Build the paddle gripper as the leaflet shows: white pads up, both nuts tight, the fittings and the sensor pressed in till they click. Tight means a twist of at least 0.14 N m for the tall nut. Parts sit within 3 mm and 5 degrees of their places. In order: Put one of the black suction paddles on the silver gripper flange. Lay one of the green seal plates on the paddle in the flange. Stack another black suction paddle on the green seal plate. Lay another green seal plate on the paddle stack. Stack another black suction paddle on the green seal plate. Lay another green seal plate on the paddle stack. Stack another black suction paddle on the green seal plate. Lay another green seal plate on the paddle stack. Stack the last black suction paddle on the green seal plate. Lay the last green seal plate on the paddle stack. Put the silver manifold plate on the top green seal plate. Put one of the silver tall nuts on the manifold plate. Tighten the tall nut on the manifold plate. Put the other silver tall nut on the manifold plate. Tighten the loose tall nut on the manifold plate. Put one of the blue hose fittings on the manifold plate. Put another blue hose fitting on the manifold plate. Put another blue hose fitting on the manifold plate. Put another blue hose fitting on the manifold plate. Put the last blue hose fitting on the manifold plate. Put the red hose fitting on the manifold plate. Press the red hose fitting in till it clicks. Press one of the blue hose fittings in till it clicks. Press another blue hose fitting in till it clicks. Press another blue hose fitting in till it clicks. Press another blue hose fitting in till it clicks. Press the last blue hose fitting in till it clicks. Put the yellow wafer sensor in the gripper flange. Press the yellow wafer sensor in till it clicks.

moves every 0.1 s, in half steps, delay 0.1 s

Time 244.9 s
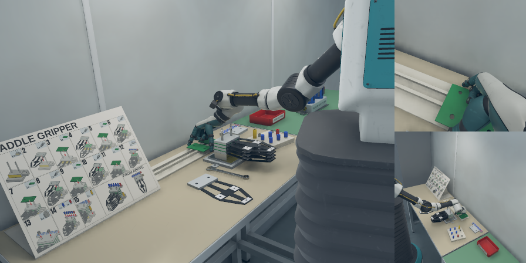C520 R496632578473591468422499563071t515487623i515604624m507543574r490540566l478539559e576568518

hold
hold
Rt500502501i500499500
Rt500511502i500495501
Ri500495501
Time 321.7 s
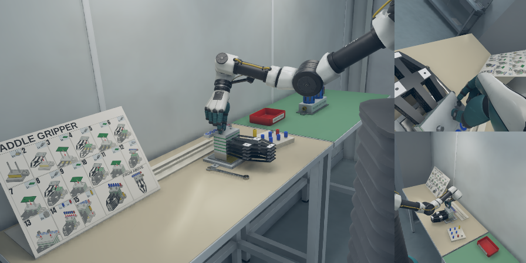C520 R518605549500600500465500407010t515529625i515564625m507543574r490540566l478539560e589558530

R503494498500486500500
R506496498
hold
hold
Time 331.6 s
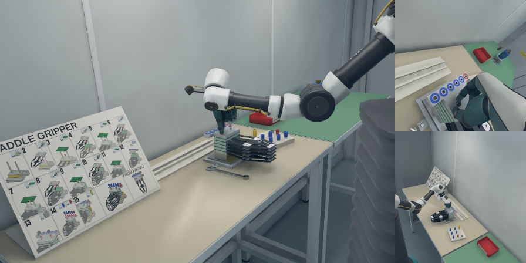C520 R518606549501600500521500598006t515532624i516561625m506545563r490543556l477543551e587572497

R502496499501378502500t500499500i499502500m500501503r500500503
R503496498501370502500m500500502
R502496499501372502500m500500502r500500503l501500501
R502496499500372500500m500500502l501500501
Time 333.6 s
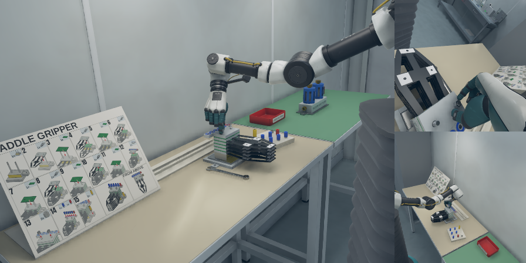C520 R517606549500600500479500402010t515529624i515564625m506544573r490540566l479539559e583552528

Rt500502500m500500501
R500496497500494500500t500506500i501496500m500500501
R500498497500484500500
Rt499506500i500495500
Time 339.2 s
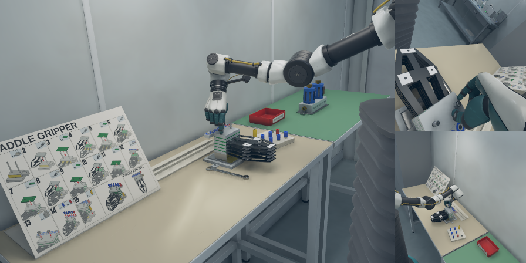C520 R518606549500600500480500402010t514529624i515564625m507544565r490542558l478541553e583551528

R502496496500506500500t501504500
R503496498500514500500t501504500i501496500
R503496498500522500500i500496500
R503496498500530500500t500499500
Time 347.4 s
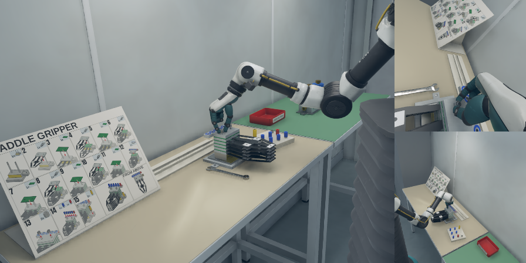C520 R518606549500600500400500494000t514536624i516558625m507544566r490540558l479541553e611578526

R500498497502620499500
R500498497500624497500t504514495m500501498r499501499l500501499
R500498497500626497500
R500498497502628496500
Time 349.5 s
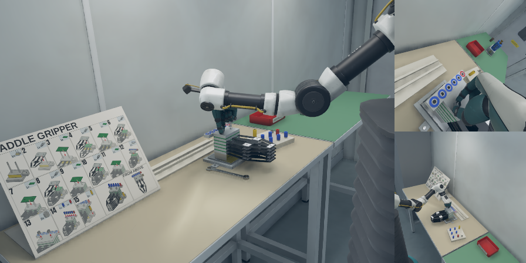C520 R518606549500600500537500593001t515535624i516558625m507545563r490542556l478541551e582567497

R500498497500452500500t499497500i499502500
R500498497498422501500t499495500i499504500
R500498497498394501500
R504498499500374500500
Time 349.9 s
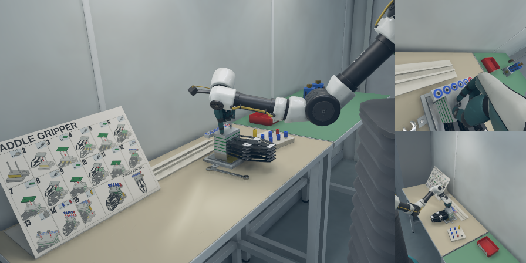C520 R517606549500600499496501600007t514532624i515562625m507545563r490542556l478541551e590575497

R504498499501370502500i500502500
R504498499501370502500
R502498499498374501500
R500498497498376501500i500501500
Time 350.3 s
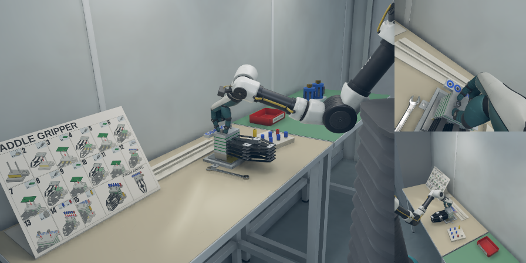C520 R518606549501600500422500562009t514530624i515564625m507545563r490542556l478541551e605583505

R500498497498378501500
R502498496498380501500
R500496497498380501500
R502496499497382500500
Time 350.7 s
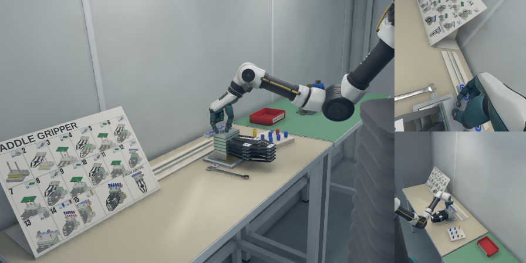C520 R517606549500600501401501486010t514530624i515564625m507545563r490542556l478541551e612580523

R502496499497384500500
R502496499497390500500m500500501r500500501l500500501
R502496499498406501500t500499500
R503496498498422501500
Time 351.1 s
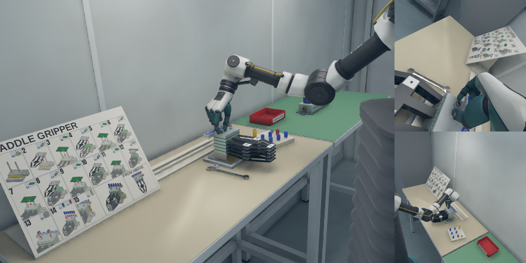C520 R517606549500600500437501422010t515530624i515565625m507545563r490542557l478541552e600568531

R503496498500432500500i500499500
R503496498500442500500
R502496496500464500500i500499500
Rt499499500
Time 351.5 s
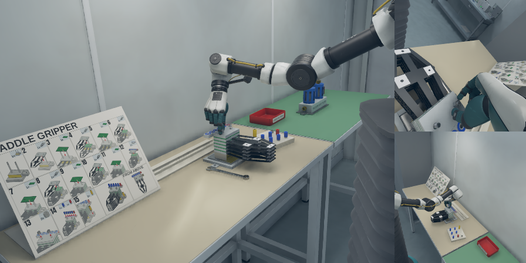C520 R517606549500600500476500403010t515530624i515565625m507545564r490542557l478541552e585554529

hold
Ri500498500
Rt499499501
hold
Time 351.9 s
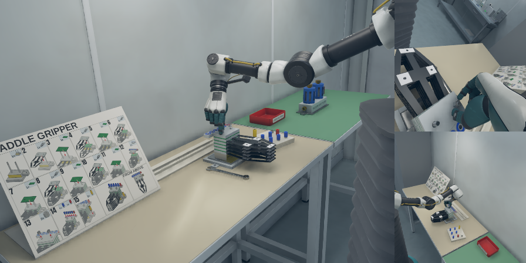C520 R517606549500600500478500402011t514530624i515565626m507545564r490542557l478541552e583551528

Rt500503501m500499511r500498509l501498508
R503496498500502500500t500504500i500499499
R503498498500508500500t500506500i500499500
R503498498500514500500t500506500
R504498495500520500500t501505500
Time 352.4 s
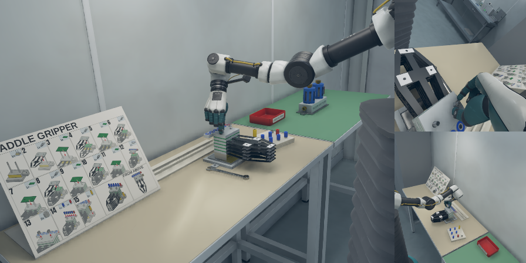C520 R517606549500600500477500403006t514533625i515564625m507544574r490540566l479539560e584552528

R504498495500528500500t501502499i501498499
R504498495500536500500t501507497i501493498m500500499r500500499l500500499
R504498495500550500500t502512496i502488497m500500497r500500497l500500497
R504498495500564500500t502515495i502487496
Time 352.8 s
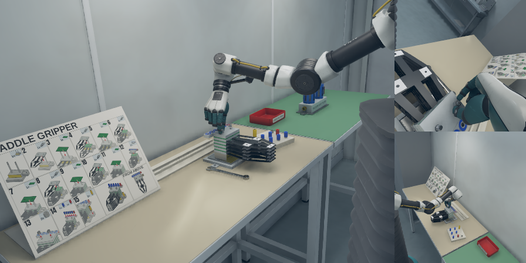C520 R517606549500600501460501408003t514535624i516562625m507544575r490540566l479539560e590559530

R502496496500586500500m500500497r500500497l501500497
R502498496498604501500m500500497r500500497l501501498
R502498496500614503500t504514495m500500497l501501498
R502498496500618503500m500500497r500500497l500500498
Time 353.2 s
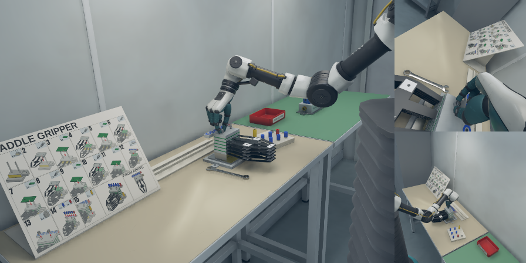C520 R518606549501600500419501441000t513536624i516559624m507544571r490540562l479540556e605571530

R501496494501620502500m500500497l500500498
R499496496500618500500m500500497r500501497l500500498
R499498496500620500500
R499498496502622499500t505513496m500500497r500501498l500501498
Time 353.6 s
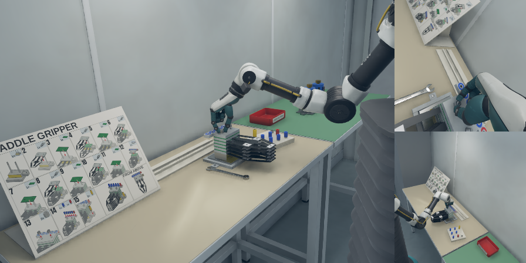C520 R518606549501600499401501516000t513537624i516559624m507544567r490540559l479540554e612581519

R499496496502626499500
R499496496502626499500
R498498497503626500500m500501498r500501499l500501499
R498498497503624498500
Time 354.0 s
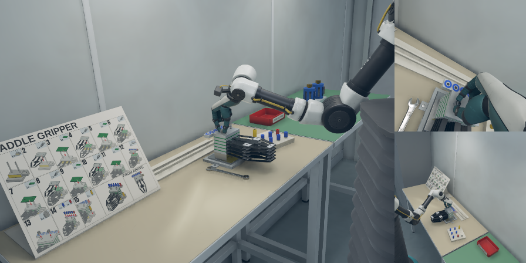C520 R518606549500600498445501583000t513537624i516559624m507544564r490541557l478541552e603583502

R499498498503626498500
R499496498502622499500r499501499
R500496497502586499500
R502496499502542499500
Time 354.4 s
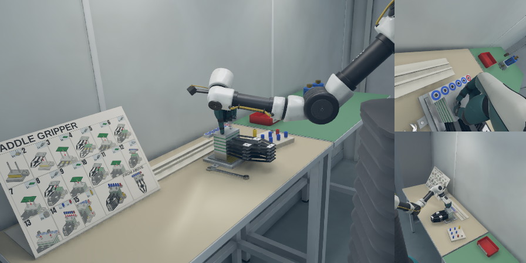C520 R518606549499600499524501597001t513537624i516559624m507545562r490542556l478542551e586571497

R502496499
hold
hold
R500496497502486499500t503508497i500494498
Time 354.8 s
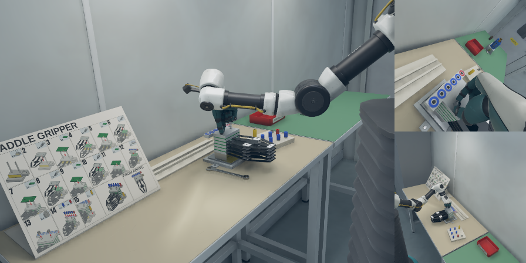C520 R518606549500600500541500591001t513537624i516559624m507545562r490543556l478542551e582567498

R500496497502472499500t500501500i500499500
R502496499500460500500t500498500i500502500
R502496499500452500500t500496500i501503500
R502498499500424500500
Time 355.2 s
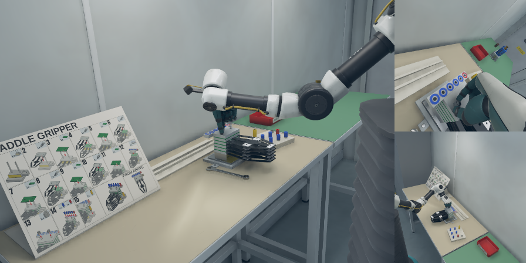C520 R518606549500600500527500596003t513535624i516561625m507545562r490543556l478542551e585571497

R502498499500394500500i500501500
R504498499500374500500t500498500i500499500m500500501r500500501
R503498498501368502500
R503498498500370503500t500498500i500498500
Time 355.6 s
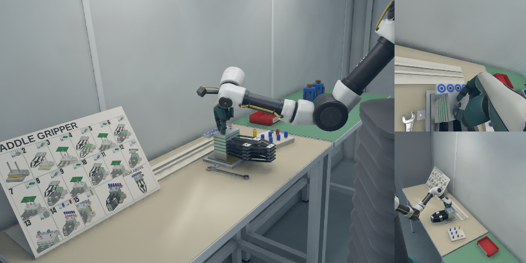C520 R518606549501600500464501593007t514532624i516562625m507545563r490543556l478542551e598580499

R500496497498372501500t499499500
R500496497498376501500
R500496497498380501500
R502496496498380501500
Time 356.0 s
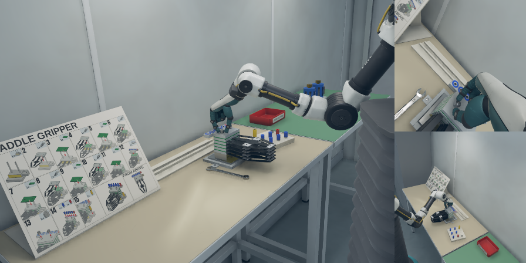C520 R518606549501600501406501534007t513531624i516561625m507545563r490542557l478542551e610583514

R502496496497380500500
R500496497497380500500
R502496499497382500500t501499500i500501500m500499501r500499501l500499501
R502496499497390500500
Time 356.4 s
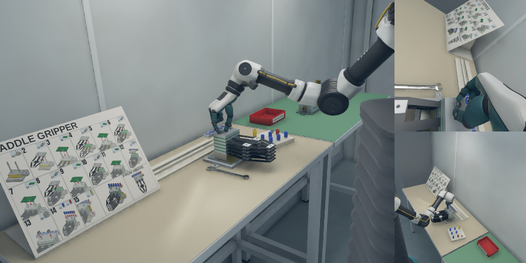C520 R518606549501600501410501457007t513531624i516561625m507545563r490542557l478542551e608574529

R502496499497408500500i499501500
R502496496498424501500m500500501
R502496496500436500500l501500501
R503496498500442500500
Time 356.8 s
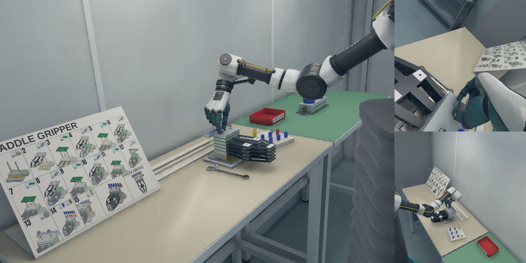C520 R517606549500600500454500411008t514530624i516562624m507544564r490541558l478541552e592561530

R502494496500460500500
Ri501500500
Ri500501500m500500502r500500502l500500502
Rt501499501i500502501m499500504r500499504
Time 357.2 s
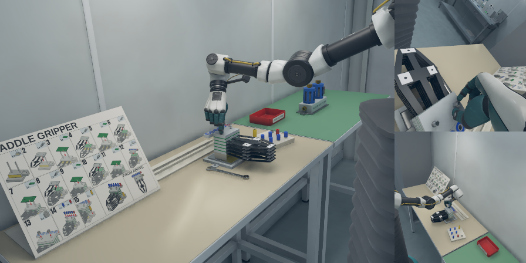C520 R517606549500600500480500402008t514530624i516562625m507544565r490541558l478541553e583551528

R505496496m499500504l501498503
Rm499500504r500500504l501498503
Rm500501504r500501503
R503498498500496500500t500506500i500495500m500500505r500500504l500500503
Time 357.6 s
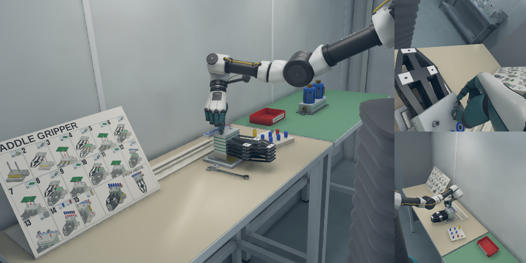C520 R517606549500600500480500402010t515529625i516564626m506544569r490540562l479539556e583551528

R503498498500490500500
Rt500506500i500494500
R503498498500502500500t500506500i500494500
R503498498500518500500t500501500i501494500
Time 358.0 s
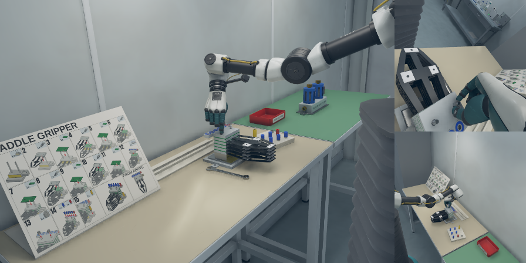C520 R517606549500600500484500401003t515534625i516560626m506544574r490541566l478539559e581548528

R506500498500530500500t501506498i501494498
R506500498500542500500t501512496i502489496m500500497r500500497l501500498
R504500499500554500500t502517494i502486494
R503500498500572500500m500500497r500500497l501500497
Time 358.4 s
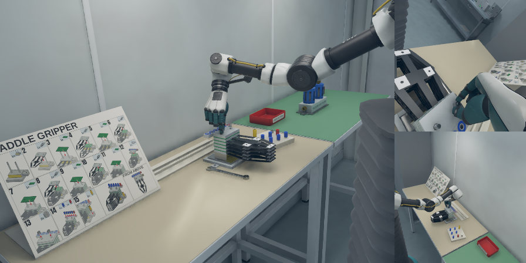C520 R518606549500600500468500405002t514534625i516558626m506544573r490541565l479539559e587556529

R503498498500590500500m500500497r500500497
R503498498500602500500t504515495m500500497l501500498
R503500498501608502500m500500497r500500497l500500498
R503500498501608502500
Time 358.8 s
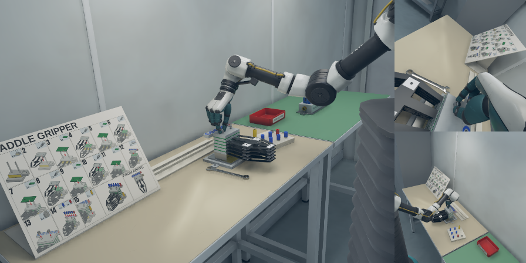C520 R518606549501600500423500437000t513536624i516558626m506544569r490540562l479539556e603570531

R502500496500608500500m500500497r500500497l500500498
R502500496500608500500
R502500496502612499500m500500497r500501497l500501498
R502498496503588500500
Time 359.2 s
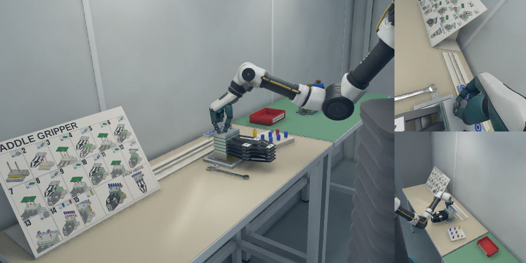C520 R518606549500600499400500503001t514536624i516558626m506544566r490540559l479540553e612580522

R502498496503550500500m500500497
hold
Rm500501498r499501499l500501499
hold
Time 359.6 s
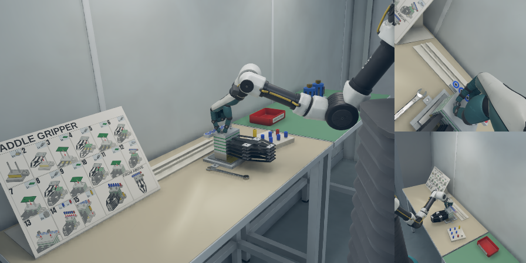C520 R518606549500600500409499542001t514536624i516558626m506545563r490541557l478540552e610584512

Rt505519493i503482492m500500501r500502500
Rt507533484i507468483m500499502r500501501l501500501
R502498499499502498500t509545472i510458471
R502498499499510498500i510457471m500500499r500500499
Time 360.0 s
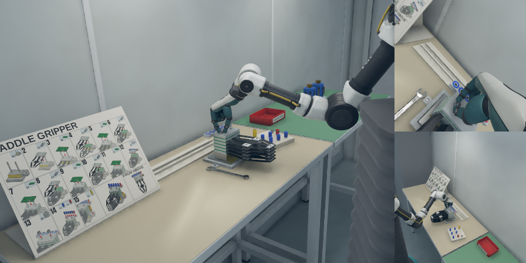C520 R518606549500600500409500542000t514536624i516558625m506545564r490543557l478541551e610584512

R500498497500516500500t510545471i511457470l500500499
R500498497500520500500i510457470
R500498497500522500500t510544472
R500498497500524500500
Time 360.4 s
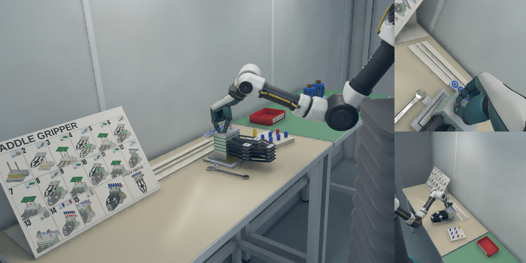C520 R518606549500600500413500550000t513537624i516558625m506545563r490543556l478541551e609584510

R500498497502522499500
R500498500502522499500
R500498500502522499500
R502498499500522500500
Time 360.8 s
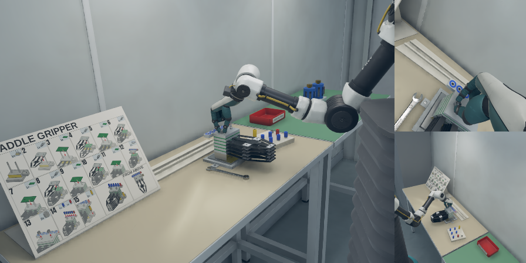C520 R518606549500600500422500562000t512538624i516558625m506545563r490543556l478541551e608584507

R502498499500522500500
R500498500499522498500t513544472
R500498500500522497500
R502498499502522499500
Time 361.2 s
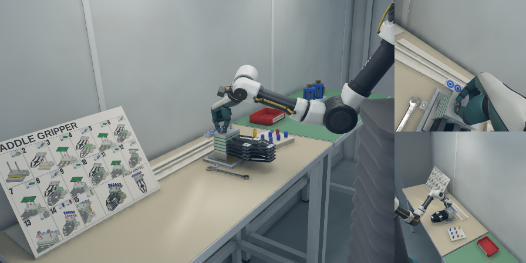C520 R518606549499600500432500573000t512538624i517558625m506545563r490543556l478541551e605584504

R502498499500522500500
R502498499500522500500
R502498499500522500500
R500498497500522500500
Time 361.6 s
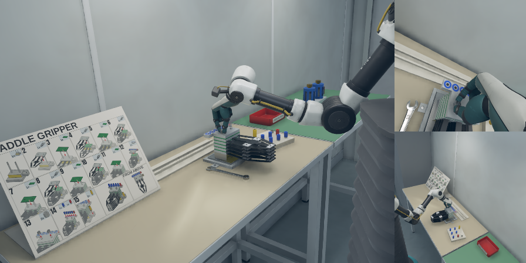C520 R518606549500600500443500582000t513537624i517558625m506545563r490543556l478541551e603583502

R500498497499522498500
hold
R502498499502506499500
R502498499
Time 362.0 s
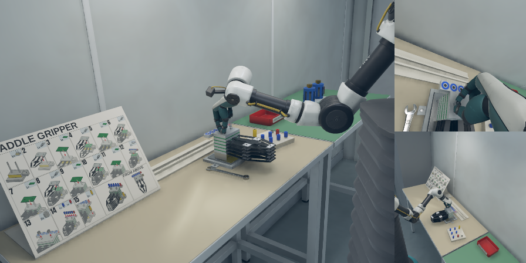C520 R518606549500600500455500589000t513537624i517558625m506545563r490543556l478541551e601582500

hold
hold
R502498499499508498500t513544471i510457471
R500498497500518500500
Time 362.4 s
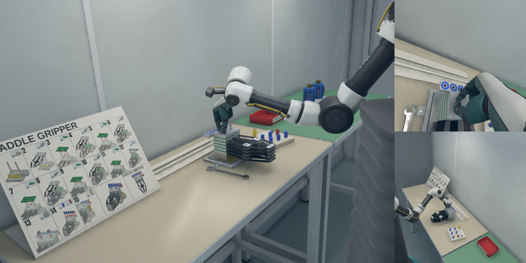C520 R518606549500600501455500589000t513537624i517558625m506545563r490543556l478541551e601582500

R500498497500522500500
R500498497500522500500
R499498498500524500500
R499498498500524500500t508543472
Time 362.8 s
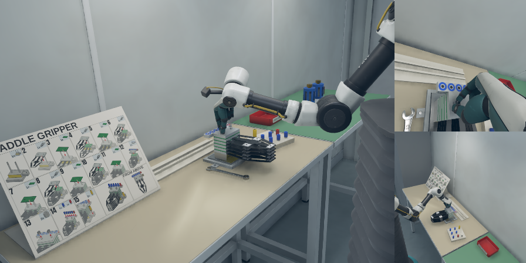C520 R518606549500600500468500595000t518538624i516558625m506545563r490543556l478541551e598581498

R498498497500524500500
R498498497500522500500
R496498498498522501500
R497498500498524501500
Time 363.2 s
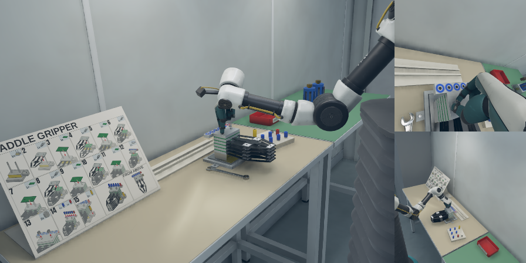C520 R518606549500600501483499599000t519538624i516558625m506545563r490543556l478541551e595579497

R499498498500524500500t505543473
R496498498500524500500
R497498500500524500500
R499498498498524501500
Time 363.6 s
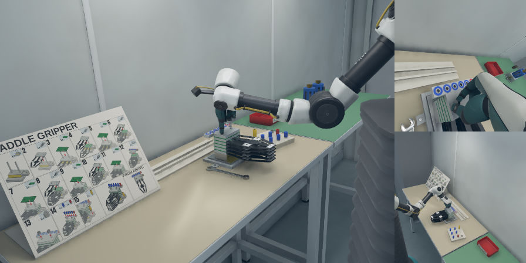C520 R518606549500600501499499600000t519538624i516558625m506545563r490543556l478541551e592577497

R499498498500522500500
R499498498500522500500
R499498498499524498500
R499498498498522501500
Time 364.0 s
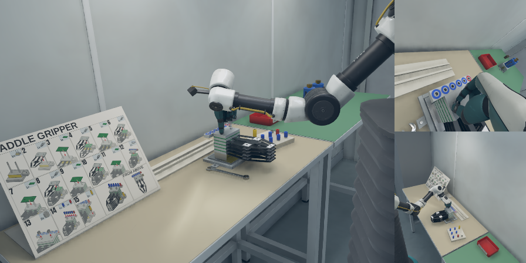C520 R518606549500600501514499599000t518538624i516558625m506545563r490543556l478541551e589574496

R499498498498516501500
hold
R500498500500502500500t505543473i511456470
hold
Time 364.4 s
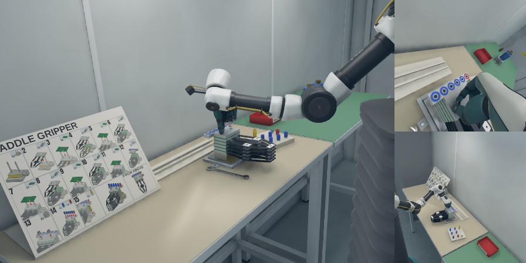C520 R518606549500600500523500597000t518538624i516558625m506545563r490543556l478541551e587572497

hold
R502496499
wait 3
R500498500500492500500t502528487i506470485
R500498500500484500500t500505499i501494499
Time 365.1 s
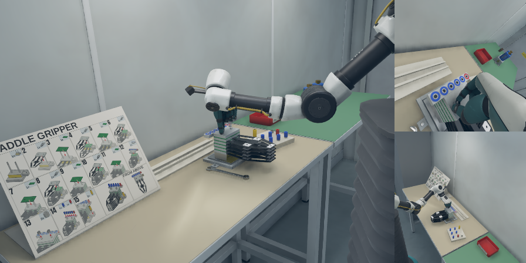C520 R518606549500600500523499597000t518538624i516559625m506545563r490543556l478541551e587572497

R500498500498474501500t500499500i500502500
R499498498498466501500t500497499i499504500
R499498498500454500500t500493499i500507499m500500502r500499501l500499501
R500498497500440500500t498493500i499507500r500497503l501498503
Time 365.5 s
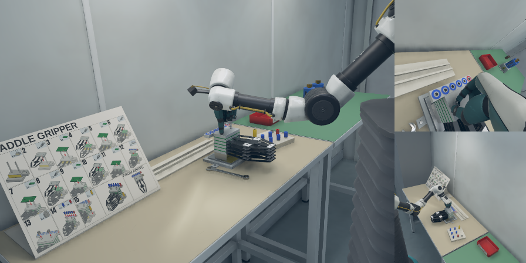C520 R518606549500600500508500600003t518534624i516560625m506545563r490543556l478541551e590575497

R503498498500416500500i500507500m500499507r500498506l501498505
R503498498498394501500t498499501i499506501m500499504
R503498498498380501500m500499507r500500503
R502498499498376501500t499505499i500498500m500500506r500500505l500500504
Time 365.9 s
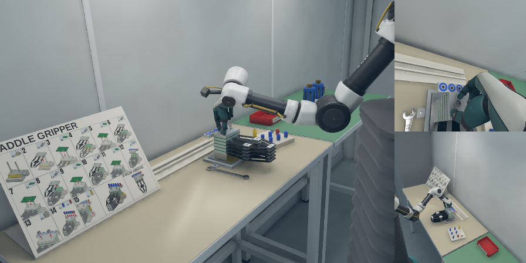C520 R518606549501600500457500590013t516528624i515568625m507544568r490540561l479539555e600581500

R500498497501376502500t501517495i503484496m500500503r500500502l500500502
R500498497498376501500t502526490i504473491m500500498r500501498l500501499
R499498496498376501500t503524490i504476491r500500497l501501497
R500496497498376501500t501519493i503483494m500500497r500500497
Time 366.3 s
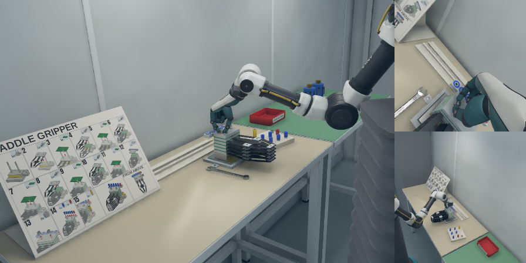C520 R518606549501600501404501529001t516536623i516561623m507543572r490540564l479539557e611583515

R500494500498378501500t500515495i502489496m500500497r500500497l501501498
R500494500498386501500t498509497i501494498m500500497l500500498
R499494498497422502500t497503499i500499500m500500497r500501497l500500498
R499494496497464502500t496494501i499507501m500500497l500500498
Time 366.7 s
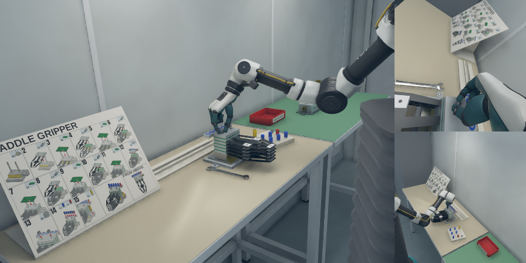C520 R518606549501600501413501451000t518537623i516560624m507543568r490541560l479540554e607573529

Rm500501500r500501500l500501500
Rm500500503r500500503l500500503
Rt499496501i500500501m500500504r500499504l500499504
R502496499499506498500t500504501i500498501m499500508r500499507l500498506
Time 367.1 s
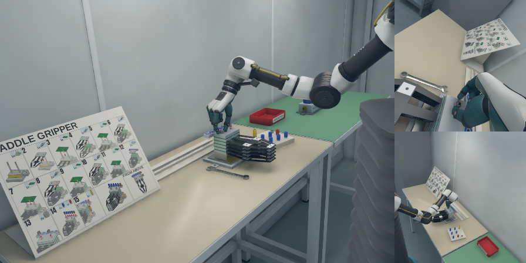C520 R518606549499600500422500438008t515532624i515567625m507544567r490541559l479541554e605571531

R503498500500518500500i500497500
R503498500502528499500t500505500i500495500
R502498499500528500500t500506500i500495500m500500501
R499498496500520500500t500506499i500496500
